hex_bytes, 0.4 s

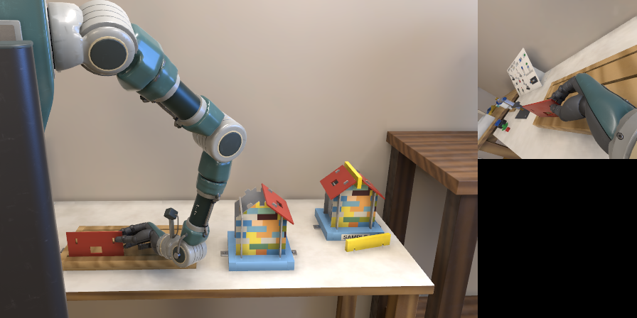R -319 590 1057, -98 17 -4, -4 0 100, 0, tips 16 39 124, 25 52 126, 8 52 125, -11 40 107, -22 41 52. Base. Camera 673, 0 32 95, 100 -1 0

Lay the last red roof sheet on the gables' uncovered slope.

8F78017DB800800800FFF800800800800800800800800800800800800800800800800800800
